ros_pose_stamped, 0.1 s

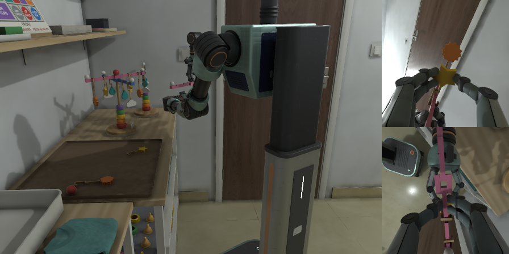R 654 -47 1082, 0 4 -100, 93 37 1, 2, tips 0 -10 145, 12 9 146, -12 9 146. L 662 -65 1001, 35 -93 2, 89 33 -31, 24, tips 0 21 145, 12 -20 146, -12 -20 146. Base. Camera -784 830 1390, 81 -48 -33, -51 -86 -2
right_pose: {position: {x: 0.6536, y: -0.0472, z: 1.0823}, orientation: {x: -0.559, y: -0.829, z: -0.015, w: 0.011}}
right_gripper: {position: 0.0018}
right_thumb: {thumb_x: 0.0000, thumb_y: -0.0103, thumb_z: 0.1451}
right_index: {index_x: 0.0115, index_y: 0.0085, index_z: 0.1462}
right_middle: {middle_x: -0.0115, middle_y: 0.0088, middle_z: 0.1461}
left_pose: {position: {x: 0.6624, y: -0.0651, z: 1.0012}, orientation: {x: 0.301, y: 0.632, z: -0.494, w: 0.515}}
left_gripper: {position: 0.0242}
left_thumb: {thumb_x: 0.0000, thumb_y: 0.0214, thumb_z: 0.1450}
left_index: {index_x: 0.0115, index_y: -0.0198, index_z: 0.1464}
left_middle: {middle_x: -0.0115, middle_y: -0.0200, middle_z: 0.1464}
base: {forward: 0.0000, left: 0.0000, turn_left: 0.000}

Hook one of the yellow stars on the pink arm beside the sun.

right_pose: {position: {x: 0.6538, y: -0.0471, z: 1.0834}, orientation: {x: -0.559, y: -0.829, z: -0.015, w: 0.011}}
right_gripper: {position: 0.0000}
right_thumb: {thumb_x: 0.0000, thumb_y: 0.0130, thumb_z: 0.1329}
right_index: {index_x: 0.0115, index_y: -0.0123, index_z: 0.1352}
right_middle: {middle_x: -0.0115, middle_y: -0.0110, middle_z: 0.1361}
left_pose: {position: {x: 0.6623, y: -0.0651, z: 1.0008}, orientation: {x: 0.301, y: 0.633, z: -0.494, w: 0.515}}
left_gripper: {position: 0.0094}
left_thumb: {thumb_x: 0.0000, thumb_y: 0.0150, thumb_z: 0.1432}
left_index: {index_x: 0.0115, index_y: -0.0155, index_z: 0.1450}
left_middle: {middle_x: -0.0115, middle_y: -0.0155, middle_z: 0.1450}
base: {forward: 0.0001, left: -0.0001, turn_left: 0.000}
